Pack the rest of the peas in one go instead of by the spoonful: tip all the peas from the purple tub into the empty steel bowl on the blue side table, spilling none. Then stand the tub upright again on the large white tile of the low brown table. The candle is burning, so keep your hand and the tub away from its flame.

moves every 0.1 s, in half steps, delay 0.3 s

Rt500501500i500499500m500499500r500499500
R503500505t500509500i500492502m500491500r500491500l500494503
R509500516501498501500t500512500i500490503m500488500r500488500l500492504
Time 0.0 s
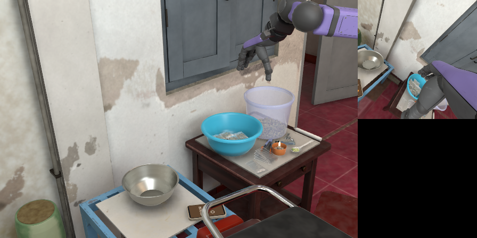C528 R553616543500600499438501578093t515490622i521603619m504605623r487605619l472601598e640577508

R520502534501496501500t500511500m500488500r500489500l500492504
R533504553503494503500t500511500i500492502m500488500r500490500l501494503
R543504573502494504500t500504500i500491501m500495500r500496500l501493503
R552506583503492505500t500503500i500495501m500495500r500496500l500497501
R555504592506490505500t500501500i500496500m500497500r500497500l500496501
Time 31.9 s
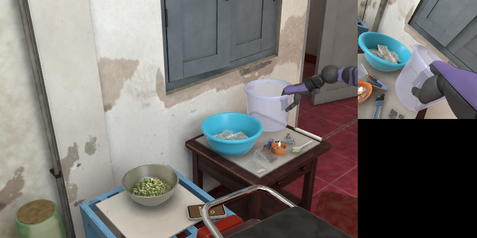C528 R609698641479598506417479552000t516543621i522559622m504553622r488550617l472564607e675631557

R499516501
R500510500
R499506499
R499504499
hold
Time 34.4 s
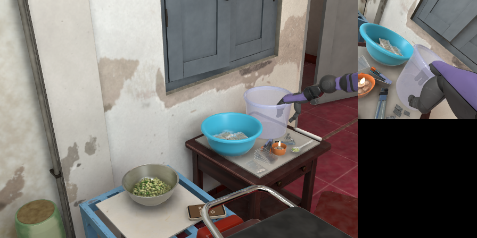C528 R609707641479598507417479551038t515522622i521576623m504573623r487574619l472577607e673629561

R502482494
R501470496
R503454497
R503444497
R503434497
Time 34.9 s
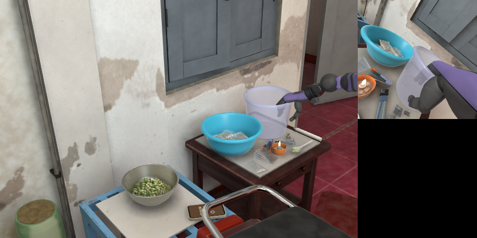C528 R609705640479598507417478551038t515521622i521574623m504574623r487574619l472576607e674630559

R503428497
R505426494502502504500
R511432491505502507500
R518446486511504512500
R523458486515506519500
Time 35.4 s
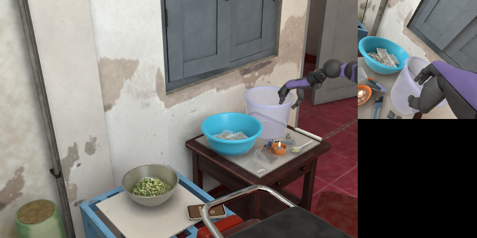C528 R609688639479597507417478552038t515521622i521574623m504574623r487574619l472576607e676633554

R530468481518508524500
R533472481520510526500
R533476481523510526500
R533476481524510527500
R533478481523510528500
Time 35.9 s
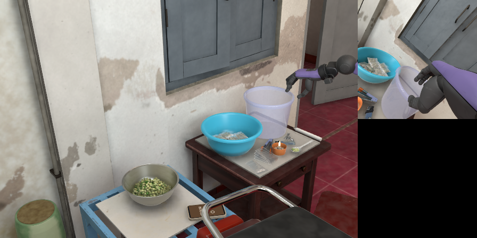C528 R615676636465591521425460552038t515521622i521574623m504574623r487574619l472576607e681638543

R533478481521510527500
R530478484521510524500
R526482486518508522500
R519488490514506518500
R512492495509504511500
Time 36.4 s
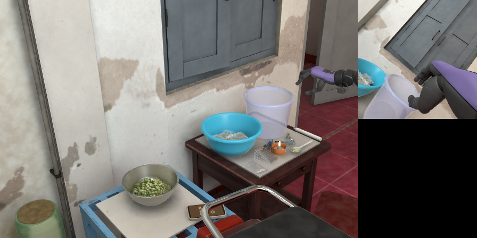C528 R622668631448575542442434547038t515521622i521574623m504574623r487574619l472576607e685642526

R505496497
R501498499501500501500
hold
hold
hold
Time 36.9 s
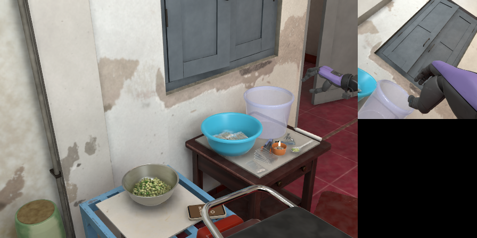C528 R626666630443565550451424543038t515521622i521574623m504574623r487574619l472576607e686643519

hold
hold
hold
hold
hold
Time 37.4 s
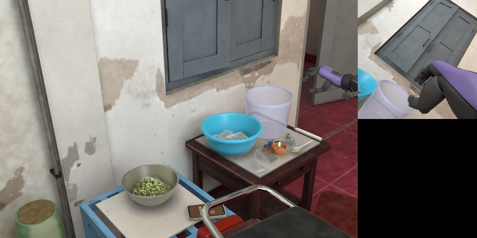C528 R626665630443565550451424543038t515521622i521574623m504574623r487574619l472576607e686643520

hold
hold
hold
hold
hold
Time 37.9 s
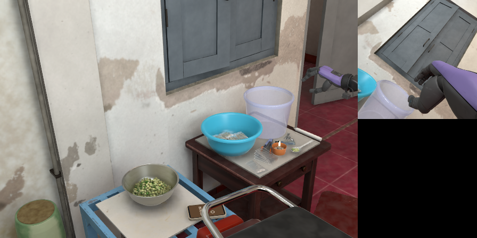C528 R626665630443565550451424543038t515521622i521574623m504574623r487574619l472576607e686643520

done
